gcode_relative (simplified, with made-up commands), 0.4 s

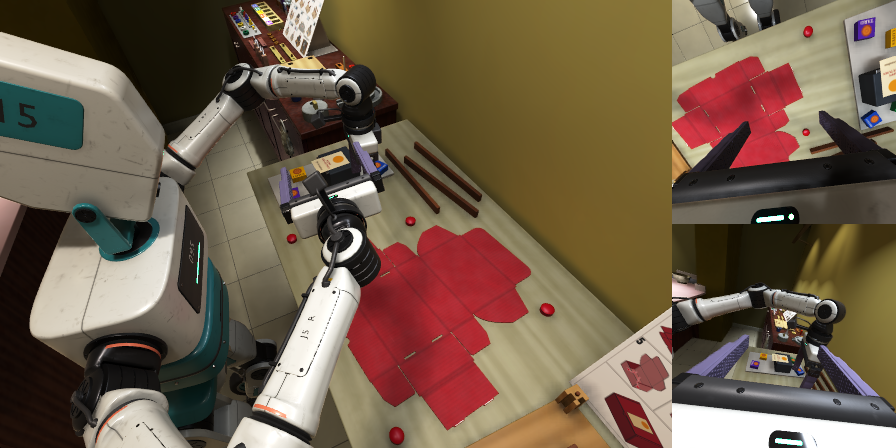R 422 51 459, 1 99 -16, 99 1 15, 128. L 523 177 267, 0 0 -100, 0 100 0, 128. Base. Camera 382 -484 874, 6 67 -74, 97 -21 -11

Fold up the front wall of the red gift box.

T1 G91 G1 X71.3 Y-13.9 Z-1.8 A10.6 B42.8 C-18.1 S128.0
